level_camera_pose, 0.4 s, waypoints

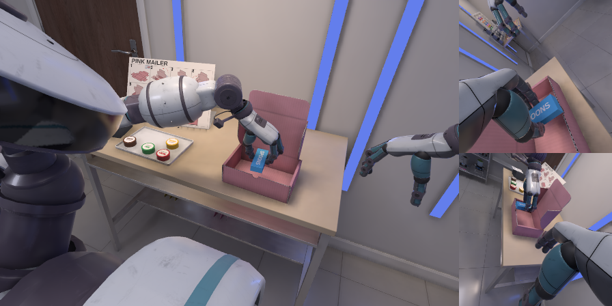R 426 439 506, -1 100 -1, -58 0 82, 110, tips 21 -8 153, 30 123 154, 6 123 155. L 125 520 717, 5 98 21, -96 -1 29, 35, tips 21 -29 153, 30 -84 155, 6 -86 154. Base. Camera 1445, 2 58 82, 100 -4 0
R606610377499600499442500582110t500500500i500500500m500500500 L531630429505598521404499529035t500500500i500500500m500500500 B500500500

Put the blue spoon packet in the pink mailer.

R606610377500600500441500581110i500499500m500499500 L544648433505597522403500524021t501488497i500508498m500504499
